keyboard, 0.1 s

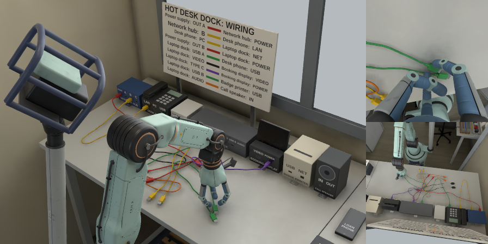R 29 1155 1152, 1 100 -8, 11 -8 -99, 31, tips 0 28 102, 18 11 146, -18 10 147. Base. Camera 1179, -4 58 81, 100 7 0

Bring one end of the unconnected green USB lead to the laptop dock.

> d1 f2 s1
